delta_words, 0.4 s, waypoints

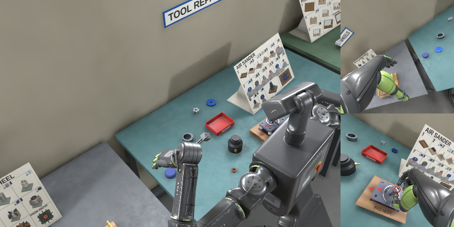R 407 1288 1283, -16 98 -12, -59 0 81, 12, tips 18 28 106, 18 64 108, 6 45 66, -10 41 59, -21 40 53. L -86 1018 760, 0 100 0, 72 0 -69, 96, tips 15 12 123, 21 -106 124, 4 -106 125, -13 -107 122, -28 -104 102. Base. Camera 2266, -7 69 72, 100 10 0

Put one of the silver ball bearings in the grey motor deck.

R down 7 close 3t500502499i500496498m500500500r500500500l500500501 L right 0 tipaway 0t500500500 B500500500
